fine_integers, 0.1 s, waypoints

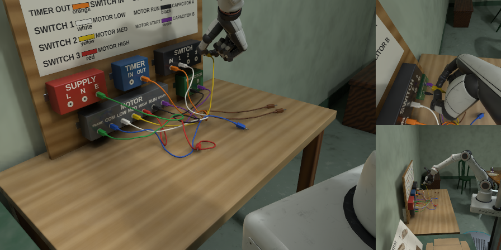R 820 -127 195, 48 41 -78, 23 -91 -34, 0, tips 25 52 154, 27 80 157, 9 64 88, -14 62 79, -31 60 72. Base. Camera -73 384 497, 79 -38 -48, -45 -89 -4
81954,-12685,19532,-26311,-1815,-7502,0,2534,5229,15426,2734,7950,15687,926,6435,8834,-1411,6154,7949,-3147,5990,7207,0,0,0

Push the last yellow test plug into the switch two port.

83221,-11713,19495,-26050,-2752,-7777,13,2987,7243,14329,3048,5968,14434,928,6446,8826,-1439,6187,7866,-3088,5989,7218,7,7,5
